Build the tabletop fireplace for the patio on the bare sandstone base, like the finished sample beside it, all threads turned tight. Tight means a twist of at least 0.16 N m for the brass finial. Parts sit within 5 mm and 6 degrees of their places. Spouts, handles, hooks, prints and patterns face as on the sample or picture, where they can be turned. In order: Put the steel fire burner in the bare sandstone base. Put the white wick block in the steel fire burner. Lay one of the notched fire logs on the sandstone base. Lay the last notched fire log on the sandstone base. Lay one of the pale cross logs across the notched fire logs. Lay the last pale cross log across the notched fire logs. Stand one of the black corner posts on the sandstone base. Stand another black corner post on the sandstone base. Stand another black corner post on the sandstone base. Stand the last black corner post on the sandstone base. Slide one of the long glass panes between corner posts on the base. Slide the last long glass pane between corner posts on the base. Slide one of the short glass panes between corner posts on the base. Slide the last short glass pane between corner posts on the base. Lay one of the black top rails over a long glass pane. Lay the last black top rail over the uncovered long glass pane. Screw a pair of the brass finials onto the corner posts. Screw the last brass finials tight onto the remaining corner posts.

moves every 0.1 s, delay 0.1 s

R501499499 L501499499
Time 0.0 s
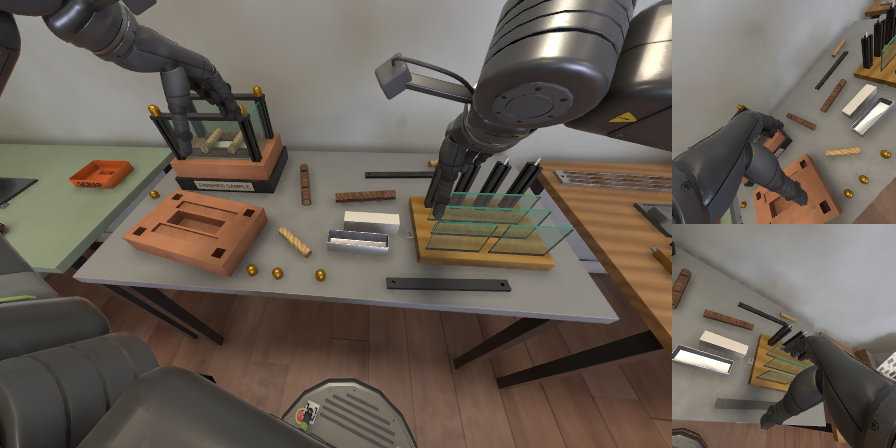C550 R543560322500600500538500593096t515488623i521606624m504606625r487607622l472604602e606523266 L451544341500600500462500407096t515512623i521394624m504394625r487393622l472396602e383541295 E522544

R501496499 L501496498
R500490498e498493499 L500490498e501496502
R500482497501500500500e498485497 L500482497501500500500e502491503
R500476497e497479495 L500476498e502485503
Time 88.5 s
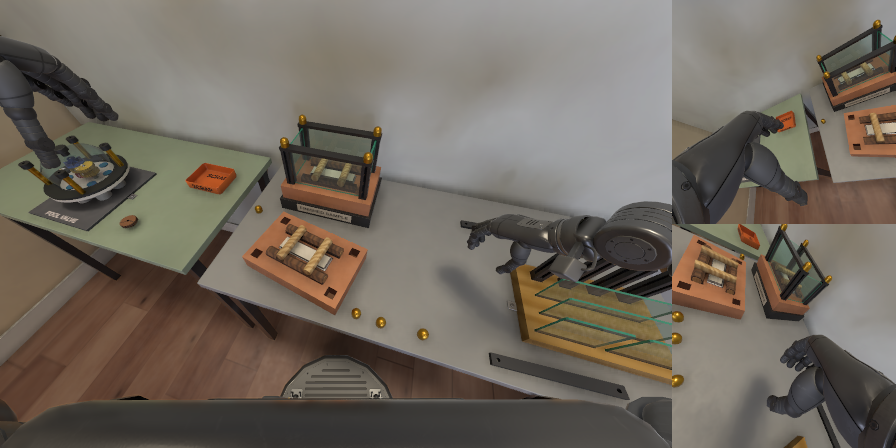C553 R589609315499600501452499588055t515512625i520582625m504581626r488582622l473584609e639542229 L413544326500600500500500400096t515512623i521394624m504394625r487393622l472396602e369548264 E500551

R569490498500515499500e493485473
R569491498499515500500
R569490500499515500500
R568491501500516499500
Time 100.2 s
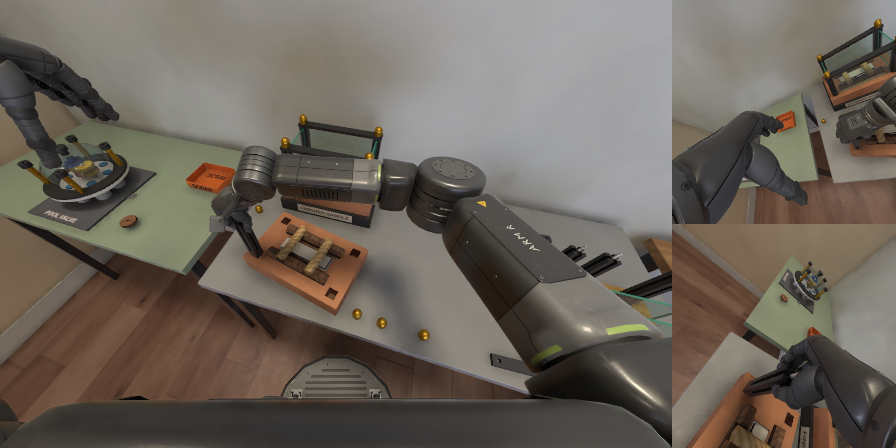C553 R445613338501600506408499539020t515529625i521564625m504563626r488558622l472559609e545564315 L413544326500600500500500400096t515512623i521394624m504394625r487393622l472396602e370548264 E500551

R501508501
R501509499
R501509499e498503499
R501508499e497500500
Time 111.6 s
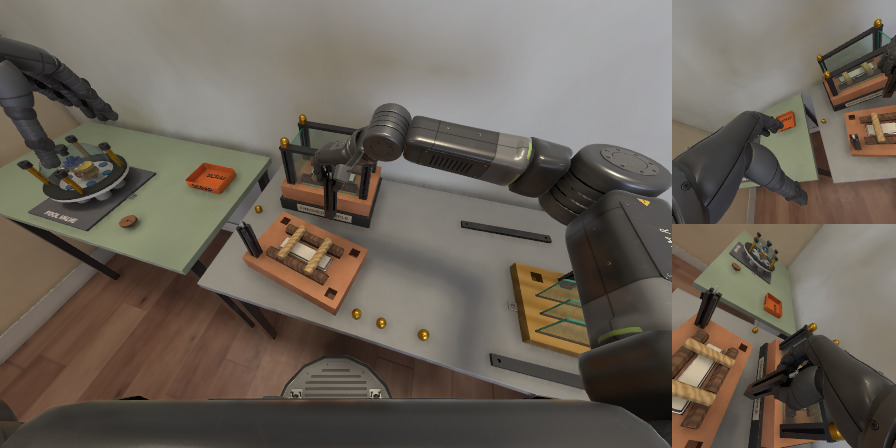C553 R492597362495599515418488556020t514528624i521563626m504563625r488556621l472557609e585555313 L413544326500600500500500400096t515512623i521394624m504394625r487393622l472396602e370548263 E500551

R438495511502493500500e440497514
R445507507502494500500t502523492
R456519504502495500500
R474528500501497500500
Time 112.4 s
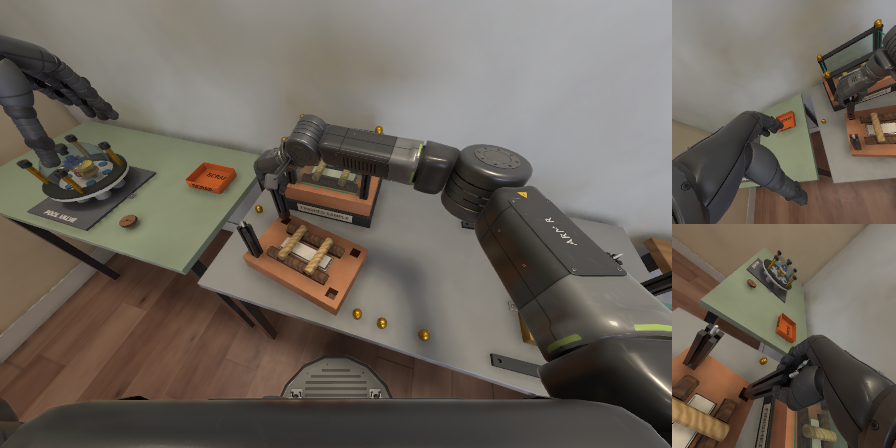C553 R462607365494598516412487545019t514528624i521563626m504563625r488556621l472557609e559561317 L413544326500600500500500400096t515512623i521394624m504394625r487393622l472396602e370548264 E500551

hold
hold
hold
hold
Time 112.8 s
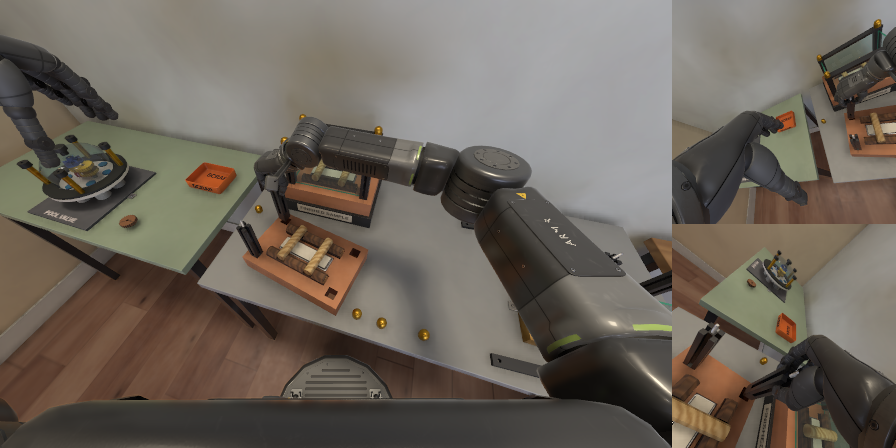C553 R462608365494598516412487546019t514528624i521563626m504563625r488556621l472557609e559561317 L413544326500600500500500400096t515512623i521394624m504394625r487393622l472396602e370548264 E500551

R503498498
hold
R503498498
hold
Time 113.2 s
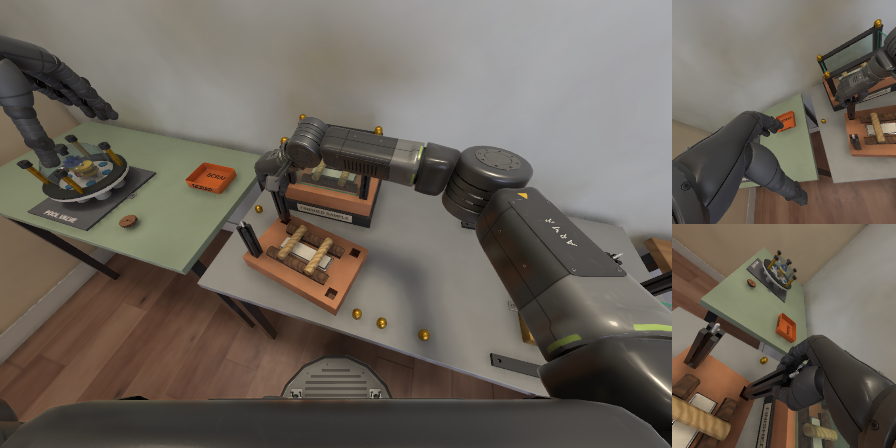C553 R462608365494598516412487546019t514528624i521563626m504563625r488556621l472557609e560561317 L413544326500600500500500400096t515512623i521394624m504394625r487393622l472396602e370548264 E500551

hold
Rt503522493
R501499499501499500500
R501503499501497501500
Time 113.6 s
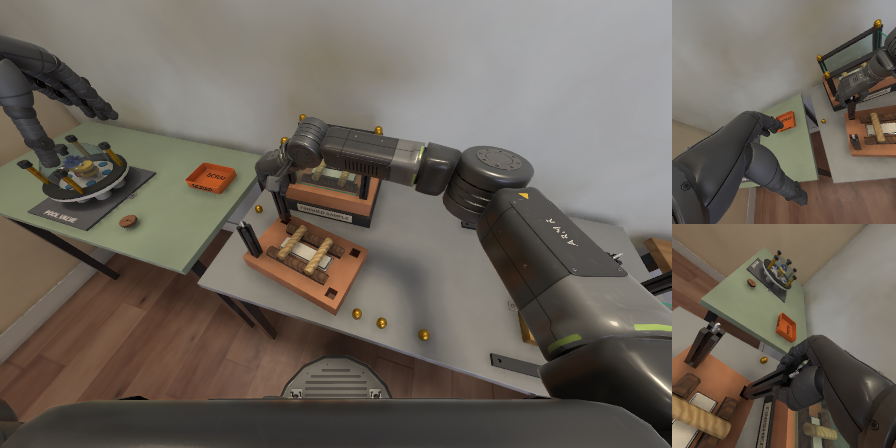C553 R463608365494598516412487546020t514528624i521563626m504563625r488556621l472557609e560561317 L413544326500600500500500400096t515512623i521394624m504394625r487393622l472396602e370548264 E500551

R501506499501496501500
R501505499
R501502498
R501501496
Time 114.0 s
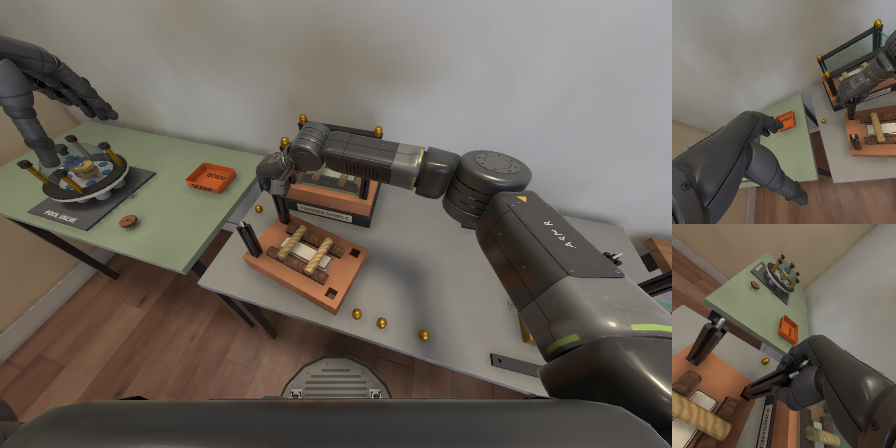C553 R463610365493598517410486542020t514528624i521563626m504563625r488556621l472557609e560562317 L413544326500600500500500400096t515512623i521394624m504394625r487393622l472396602e370548264 E500551

R502499496
R502498497499500500500
R501499500498500499500
R499500506495500498500
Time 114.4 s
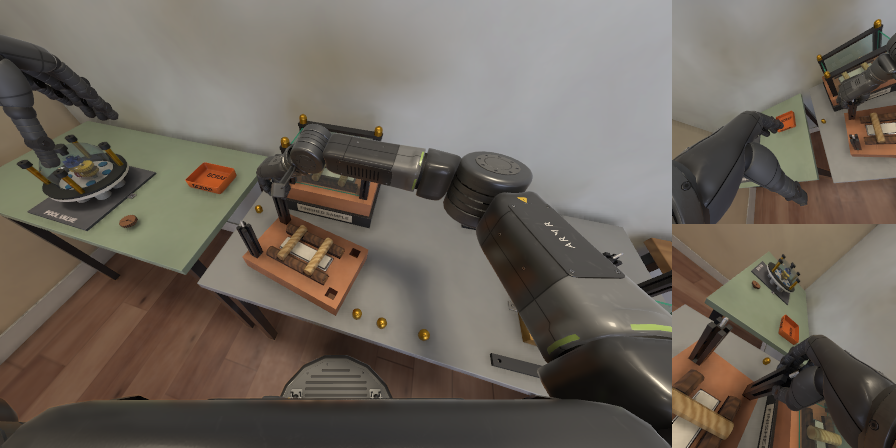C553 R463610364493598517410486542020t514528624i521563626m504563625r488556621l472557609e561563317 L413544326500600500500500400096t515512623i521394624m504394625r487393622l472396602e370548264 E500551

R498500510492500498500
R497500511492500498500
R498502509493500498500
R498504507495500498500
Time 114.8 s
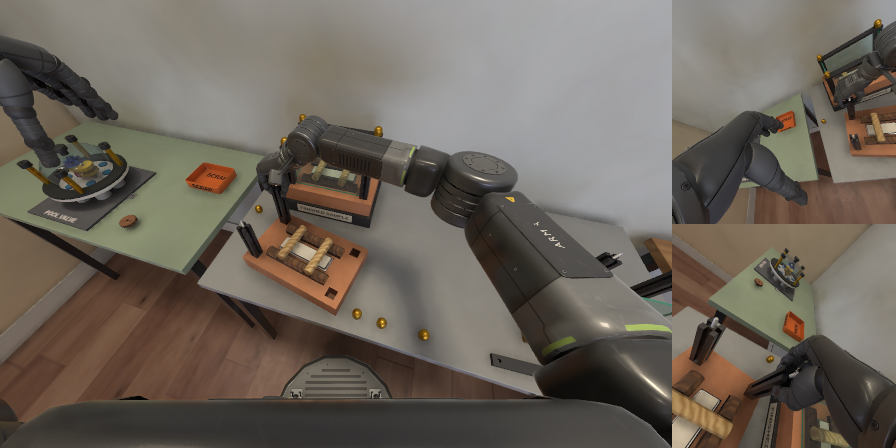C553 R462612368496600506410494543020t514528624i521563626m504563625r488556621l472557609e553563316 L413544326500600500500500400096t515512623i521394624m504394625r487393622l472396602e370548263 E500551

R499505505496500499500
R500507502
R501508501e495502499
R501508499e497502499
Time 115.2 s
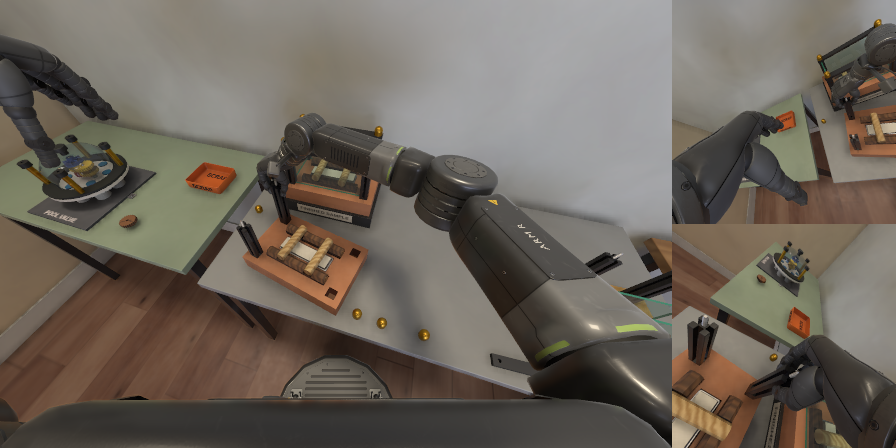C553 R461615370497600501410497543020t514528624i521563626m504563625r488556621l472557609e549564316 L413544326500600500500500400096t515512623i521394624m504394625r487393622l472396602e370548264 E500551

R501508499e497503499
R501508499
R501507499
R501504499
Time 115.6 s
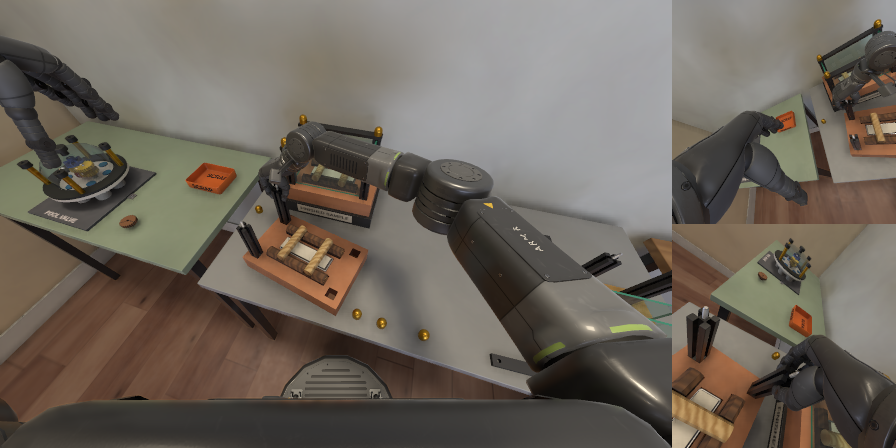C553 R461619370497600501410497543020t514528624i521563626m504563625r488556621l472557609e548566315 L413544326500600500500500400096t515512623i521394624m504394625r487393622l472396602e370548263 E500551

R501502499
hold
hold
Rt502520494i500484495
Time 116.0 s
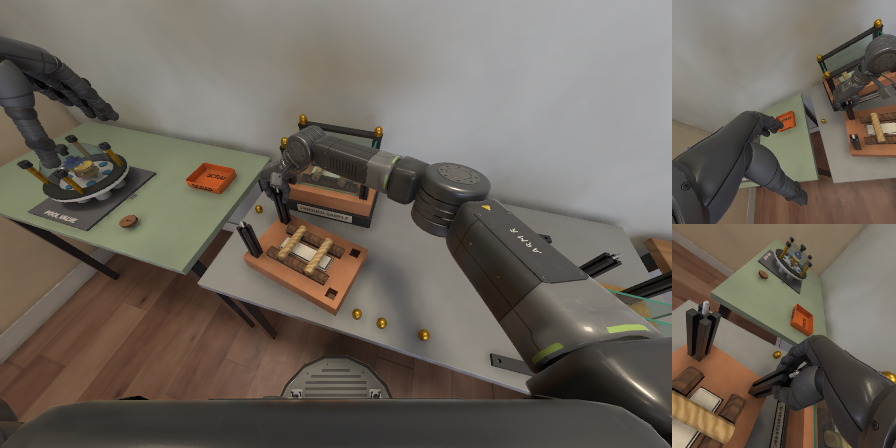C553 R461621370497600501410497543020t514528624i521563626m504563625r488556621l472557609e548567315 L413544326500600500500500400096t515512623i521394624m504394625r487393622l472396602e370548263 E500551

Rt501509498i500493498m500497499
Rt500499500i499500500m500501500
Ri499501500r500501500l500501500
Rt500499500i500502500m500502500r500502500l500502500
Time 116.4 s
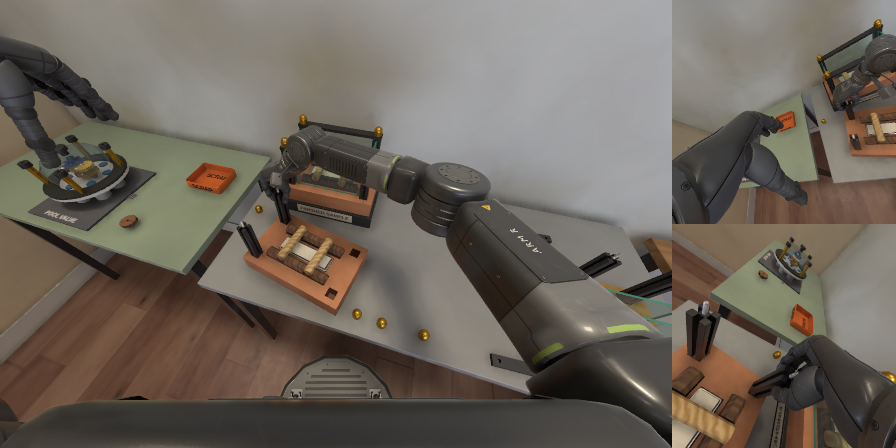C553 R461620370497600501410497543023t514526625i520564626m504564625r488556621l472558609e548567315 L413544326500600500500500400096t515512623i521394624m504394625r487393622l472396602e370548263 E500551

Rt500499500i500502500m500502500r500503500l500503500
R501496499t500497500i500504500m500504500r500505500l500505500
R501494499t501492499i500510499m500509500r500515500l501510500
R501488499t501488500i500514499m500514500r500520500l499518500
